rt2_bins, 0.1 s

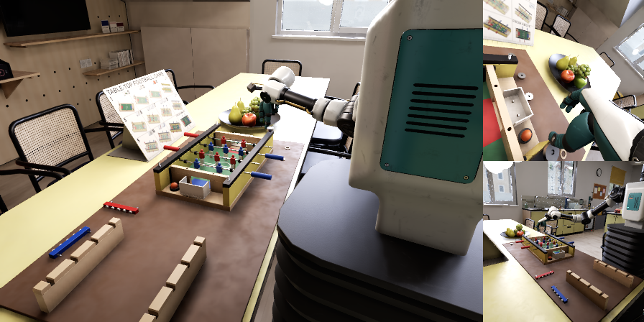R 495 -624 871, 3 -4 -100, 64 -76 5, 51, tips 21 16 124, 24 82 125, 6 83 125, -10 40 66, -21 39 60. Base. Camera 30 463 1286, 42 -79 -45, -88 -47 0

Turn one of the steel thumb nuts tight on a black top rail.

0 124 128 128 128 128 128 113 127 128 128 128 128 128 128 128 128 128 128 128 128 128 128 128 128 128
